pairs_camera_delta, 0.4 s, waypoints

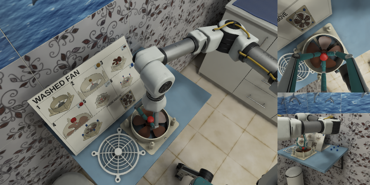R 49 111 830, -2 52 85, 96 25 -13, 24, tips 0 -18 199, 16 9 200, -16 9 199. Base. Camera 829, 2 -52 -85

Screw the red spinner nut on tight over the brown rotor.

position x=+0 y=+1 z=-1 rotation rx=-1.4 ry=+32.0 rz=+52.3 grip=-15 thumb thumb_x=+0 thumb_y=+12 thumb_z=-4 index index_x=-19 index_y=-9 index_z=-7 middle middle_x=+16 middle_y=-11 middle_z=-6 | base forward=-1 left=+0 turn_left=+0.0
